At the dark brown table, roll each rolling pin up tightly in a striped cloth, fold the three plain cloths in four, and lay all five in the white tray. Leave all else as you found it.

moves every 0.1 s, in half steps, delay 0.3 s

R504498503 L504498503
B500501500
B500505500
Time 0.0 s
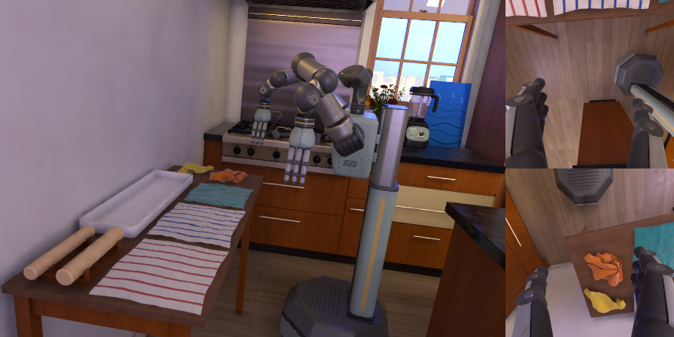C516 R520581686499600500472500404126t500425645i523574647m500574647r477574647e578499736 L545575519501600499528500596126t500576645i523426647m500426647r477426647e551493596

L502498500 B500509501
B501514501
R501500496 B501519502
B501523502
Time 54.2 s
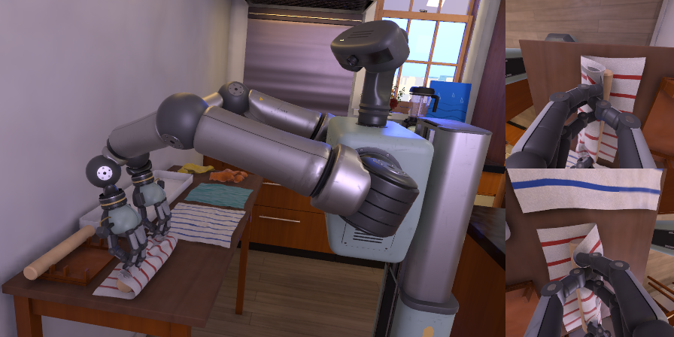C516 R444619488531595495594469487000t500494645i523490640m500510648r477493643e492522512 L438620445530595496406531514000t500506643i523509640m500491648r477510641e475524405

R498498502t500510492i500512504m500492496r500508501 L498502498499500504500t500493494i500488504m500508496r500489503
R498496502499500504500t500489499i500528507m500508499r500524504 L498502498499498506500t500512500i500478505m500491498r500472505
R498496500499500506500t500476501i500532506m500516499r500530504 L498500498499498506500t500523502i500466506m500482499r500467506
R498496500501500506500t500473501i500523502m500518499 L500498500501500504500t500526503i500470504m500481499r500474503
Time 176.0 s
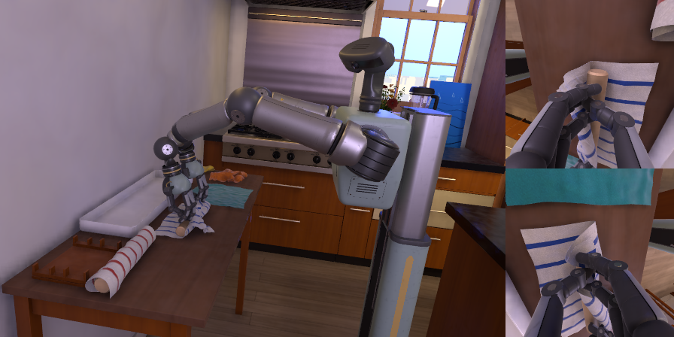C516 R461621567531595496594469486000t500497643i523490641m500512648r477490641e512527585 L456621523527596496405527514000t500497641i523506641m500487648r477509641e500521484

L519484492504500519500t500528500i500478500m500483499r500477499
L521488491502500518500i500488499m500490499
L525490491502500518500
L527490492504500519500t500503500i500497500r500498500
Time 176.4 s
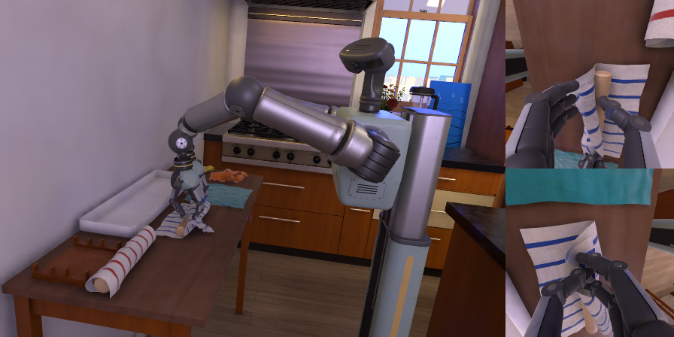C516 R461621566530595496594469486000t500497643i523490641m500512648r477490641e512527585 L460616521511599499402511514048t500533646i523468647m500467647r477466647e500514468

L528490490504500519500
L528492490503500521500
L527494492503500521500
L525494491504500519500
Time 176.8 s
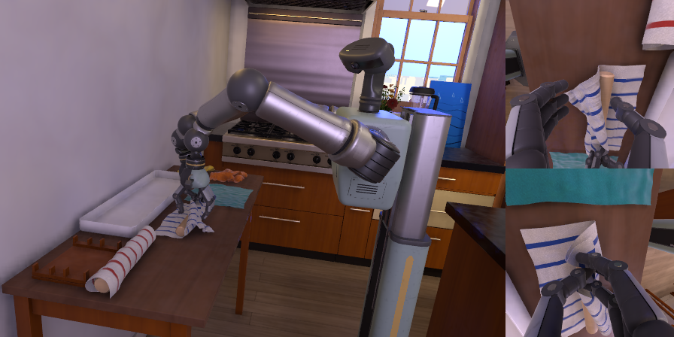C516 R461621567531595496594469486000t500497643i523490641m500512648r477490641e512527585 L465615519497600501401497514064t500542645i523459647m500460646r477460647e503511458

L525496491502500518500
L521498493502500518500
L519500494504500519500
L519502496504500519500
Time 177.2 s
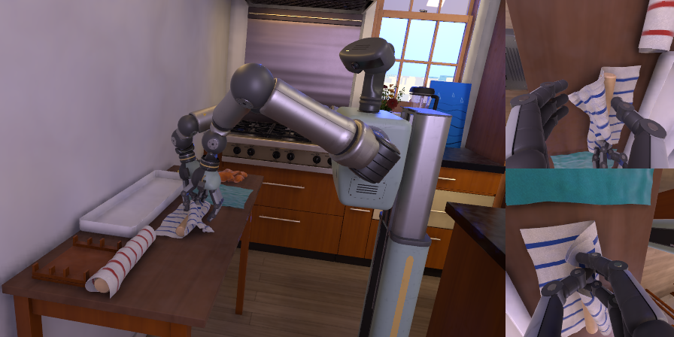C516 R461621566531595496594469486000t500497643i523490641m500512648r477490641e512527585 L470614517482598503403482514065t500542645i523459647m500459646r477459647e505508451

L519506496501500520500e500496500
L519510496501500520500e499498508
L517514496504500519500e497504508
L514516498504500519500
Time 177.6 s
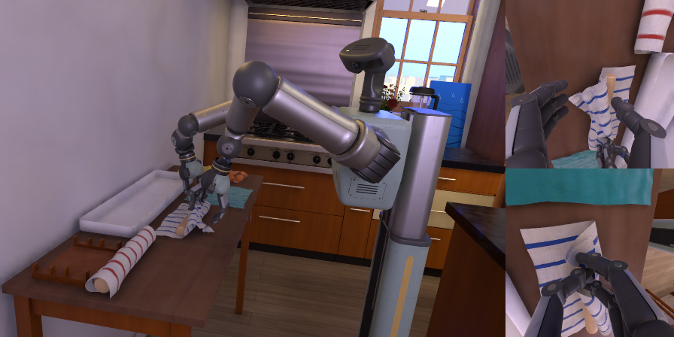C516 R461621566531595496594469486000t500497643i523490641m500512648r477490641e512527585 L473614516468595505406468513065t500542645i523459647m500459646r477459647e506507450

L512518498503500521500
L508520499501500520500
L504524501502500518500
L498534502502500518500
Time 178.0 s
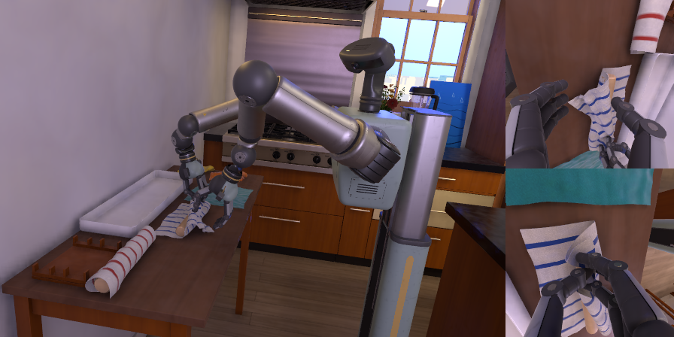C516 R461621566530595496594469486000t500497643i523490641m500512648r477490641e512527585 L476617515454589507412454513065t500542645i523459647m500459646r477459647e504508452

L494538501504500519500e477550523
L496526501502500512500e483540510
hold
hold
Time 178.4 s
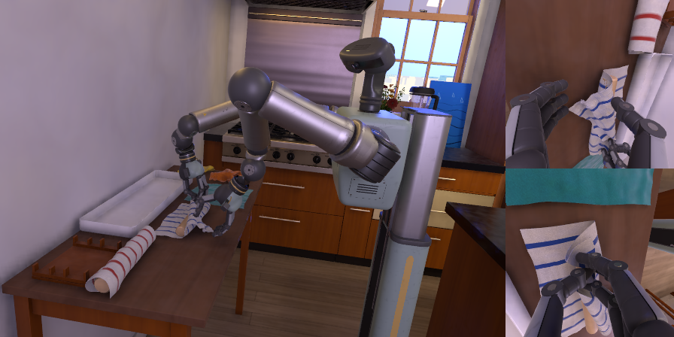C516 R461621567530595496594469486000t500497643i523490641m500512648r477490641e512527585 L475624515442581509420441512065t500542645i523459647m500459646r477459647e501515458

hold
hold
L502498500
hold
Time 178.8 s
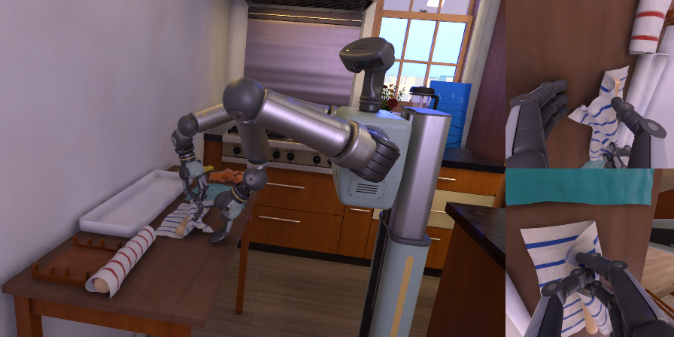C516 R461621566530595496594469486000t500497643i523490641m500512648r477490641e512527585 L475626515439579509422438511065t500542645i523459647m500459646r477459647e500517459

L504498501
hold
hold
hold
L488498502
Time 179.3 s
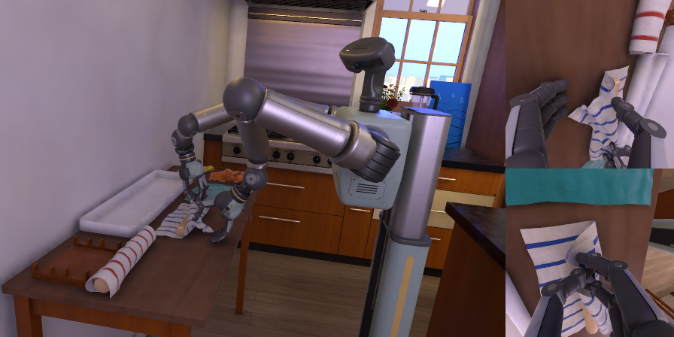C516 R461621566530595496594469486000t500497643i523490641m500512648r477490641e512527585 L475626515439579509422438511065t500542645i523459647m500459646r477459647e500517459

L473498504
L469498504
L471498504
L472498510
L474496517
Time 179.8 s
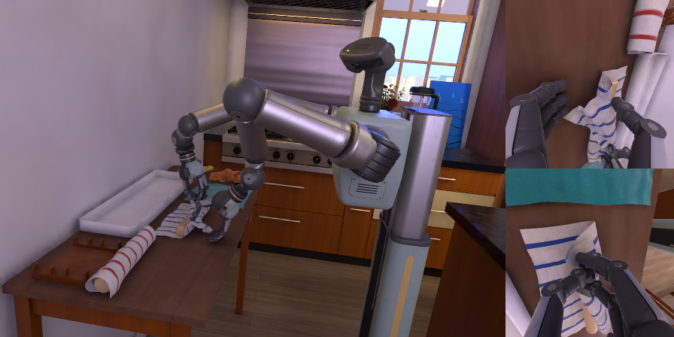C516 R461621566530595496594469486000t500497643i523490641m500512648r477490641e512527585 L471626515439579509422438512065t500542645i523459647m500459646r477459647e500518456

L475494519
L477492519
L481486520
L483478518
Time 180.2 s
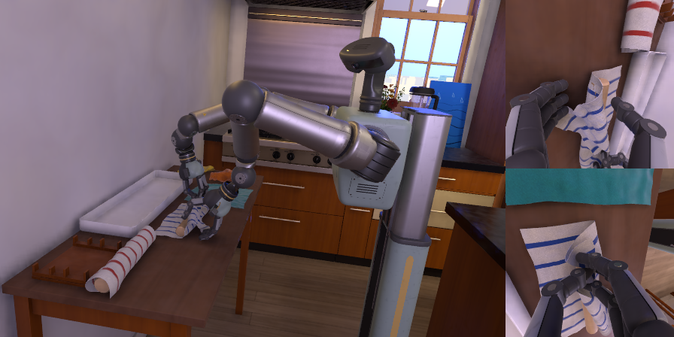C516 R461621566530595496594469486000t500497643i523490641m500512648r477490641e512527585 L464626518439579509422438512065t500542645i523459647m500459646r477459647e499519457

L486472514
L486470512500500498500
L485472508e508480503
L481474506498500498500e506484503
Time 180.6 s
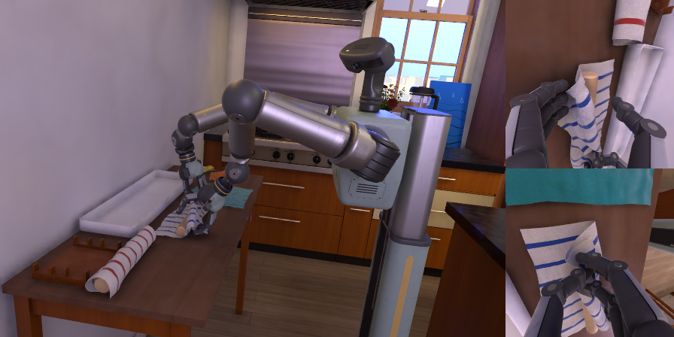C516 R461621566530595496594469486000t500497643i523490641m500512648r477490641e512527585 L460623522439579509422438512065t500542645i523459647m500459646r477459647e500517458

L477476505499500496500
L473482504
L471490504500500498500
L471496502499500496500
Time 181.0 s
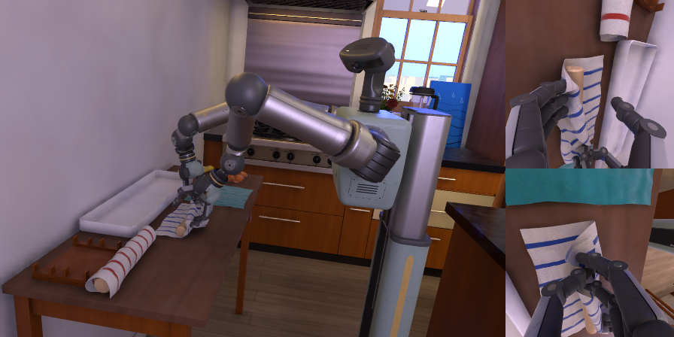C516 R461621567530595496594469486000t500497643i523490641m500512648r477490641e512527585 L456617524441580509421440512065t500542645i523459647m500459646r477459647e501513458

L469498502499500496500
L471500502501500496500
L484500502
hold
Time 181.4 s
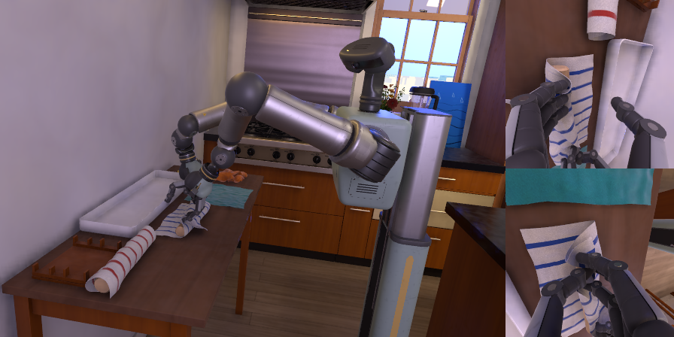C516 R461621566530595496594469486000t500497643i523490641m500512648r477490641e512527585 L449615524443582508419443512065t500542645i523459647m500459646r477459647e501514458

hold
hold
hold
hold
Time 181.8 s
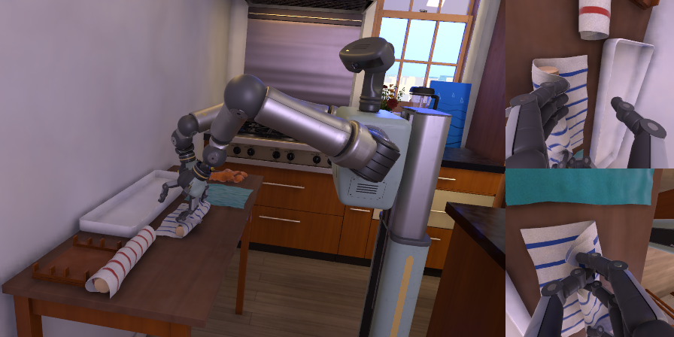C516 R461621566530595496594469486000t500497643i523490641m500512648r477490641e512527585 L445616525445583509418444512065t500542645i523459647m500459646r477459647e501515458

L490498503
L477500507
L474502511
L474504511
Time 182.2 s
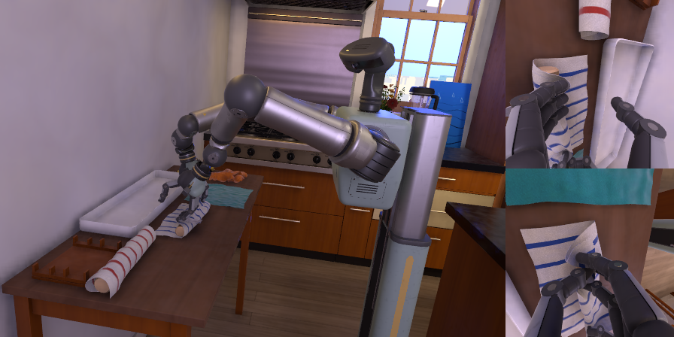C516 R461621566530595496594469486000t500497643i523490641m500512648r477490641e512527585 L444616525444583509418444512065t500542645i523459647m500459646r477459647e500515458

L475502509
L475504507
L475506507e495510522
L475508507
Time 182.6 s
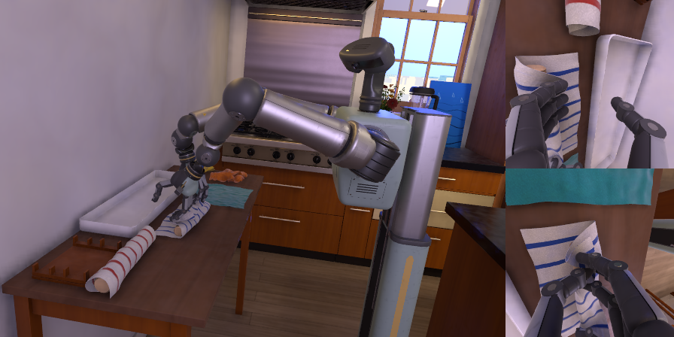C516 R461621567530595496594469486000t500497643i523490641m500512648r477490641e512527585 L438617527445583509418444512065t500542645i523459647m500459646r477459647e499518460

L473506506500500500500
L475508503
L473508502
L476508501
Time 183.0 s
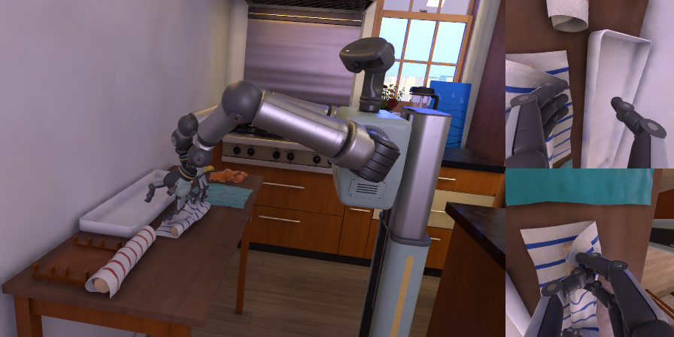C516 R461621567530595496594469486000t500497643i523490641m500513648r477490641e512527585 L432619528445583508418444512065t500542645i523459647m500459646r477459647e499520464

L488504500
hold
hold
hold
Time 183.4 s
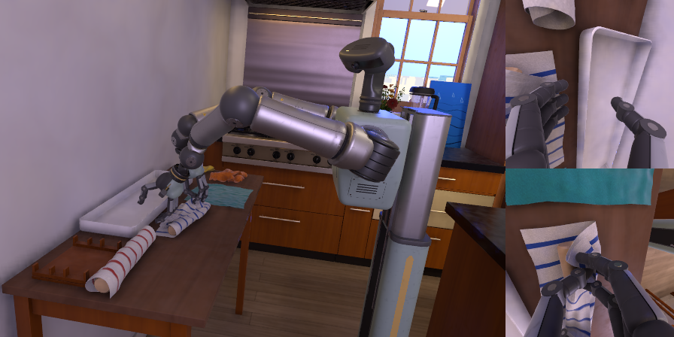C516 R461621566531595496594469486000t500497643i523490641m500513648r477490641e512527585 L427621529445583508418444512065t500542645i523459647m500459646r477459647e498522465

hold
R496496503501500510500
R487492504503500523500
R485488504504500529500
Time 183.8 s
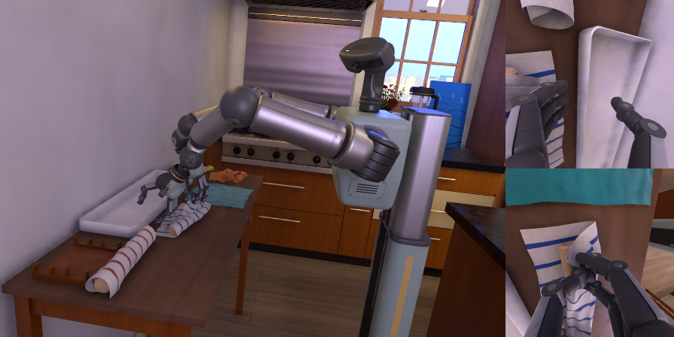C516 R461621567530595496594469486000t500497643i523490641m500513648r477490641e512527585 L427620529445583508418444512065t500542645i523459647m500459646r477459647e498522465

R483490504504500529500
R481494504504500529500 L502498500
R479496503504500529500
R479496503504500529500
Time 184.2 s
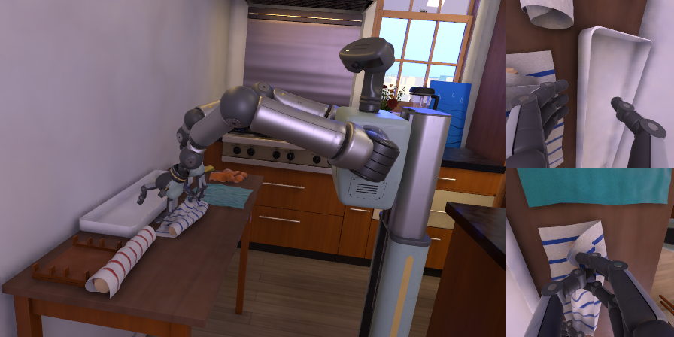C516 R457619567512599499598488486000t500497643i523490641m500513648r477490641e515522597 L427620529445583508418444512065t500542645i523459647m500459646r477459647e498522465

R479498503502500527500
R479498505502500527500
R479498503504500529500
R479500503504500529500e506494515
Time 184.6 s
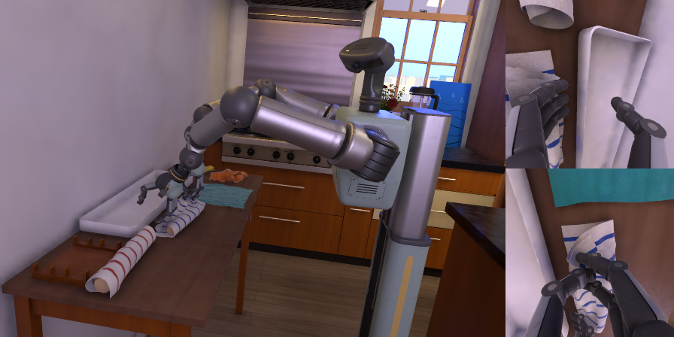C516 R451619568491600502599509486000t500497643i523490641m500513648r477490641e517520605 L427620529445583508418444512065t500542645i523459647m500459646r477459647e498522465

R477502505504500529500
R477502505504500529500
R481504504502500527500e500516516
R490502503502500516500e498518512
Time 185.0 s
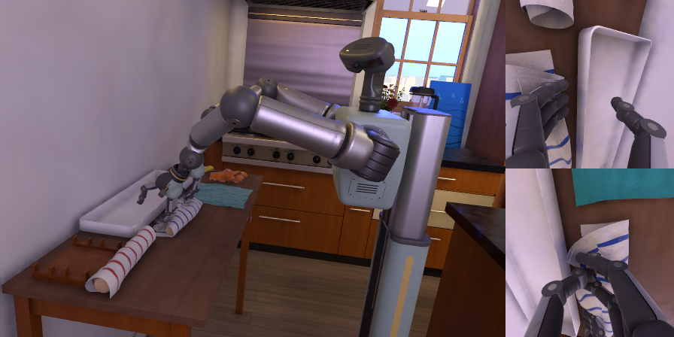C516 R445619569470595505594531486000t500498643i523490641m500513649r477490641e519518610 L427620529445583508418444512065t500542645i523459647m500459646r477459647e498522466

R498500502
hold
hold
hold
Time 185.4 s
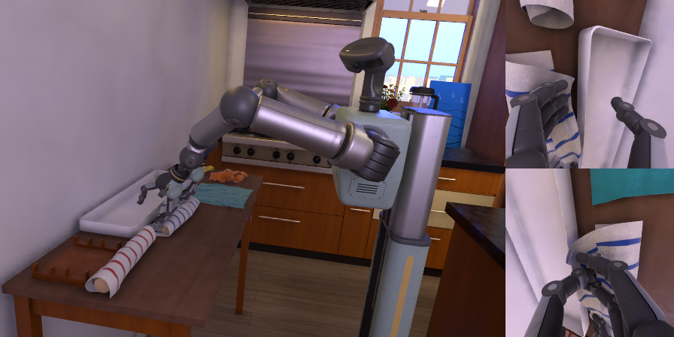C516 R442620570458591506590542487000t500498643i523490641m500513649r477490641e519520612 L427621529445583508418444512065t500542645i523459647m500459646r477459647e498522466

hold
hold
R500496500
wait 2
R502498498
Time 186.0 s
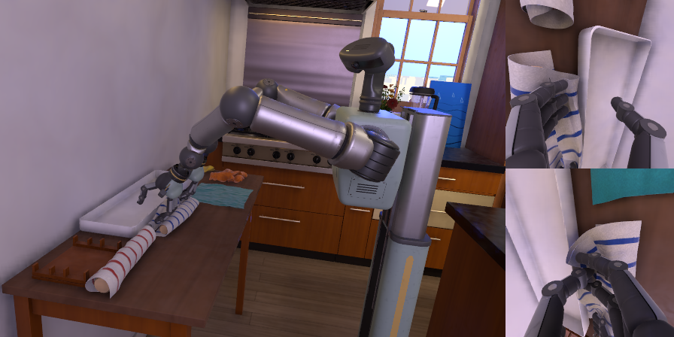C516 R442620570458591506590542487000t500498643i523490641m500513649r477490641e519520612 L427620529445583508418444512065t500542645i523459647m500459646r477459647e498522466

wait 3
R502496500t500510493i500505502m500485494r500505502
R504494501t500492500i500522506m500500497r500521505
R504494499t500475502i500535506m500513498r500534505
R502494498t500471503i500529504m500517499r500535504
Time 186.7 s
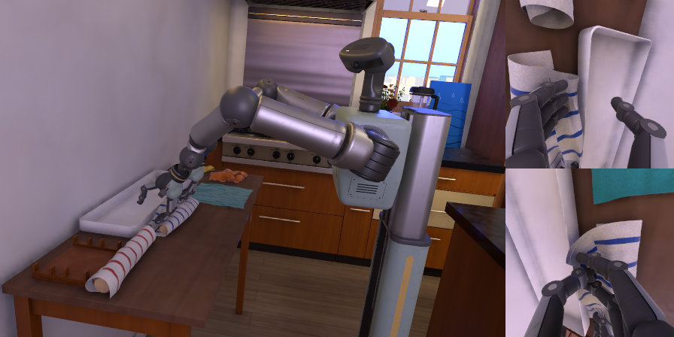C516 R442619570458591506590542487000t500498642i523490641m500514649r477490642e519520612 L427620529445583508418444512065t500542645i523459647m500459646r477459647e498522466

R502494500t500474503i500518501m500516500
R502494500t500486501i500513500r500513500
hold
R504496499m500501500
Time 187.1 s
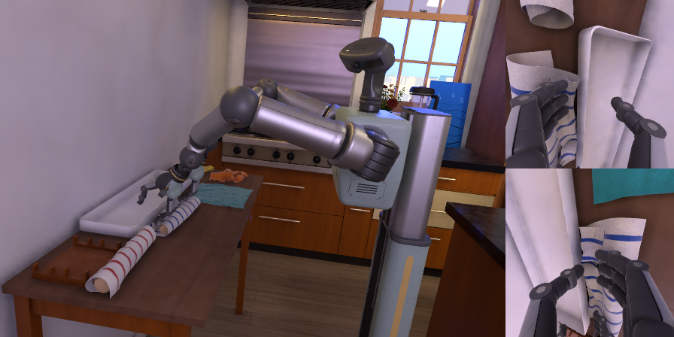C516 R442618570458591506590542487035t500475645i523522647m500527647r477525647e520519612 L427620529445583508418444512065t500542645i523459647m500459646r477459647e498522466

R504494501
hold
R502496500
R504496499
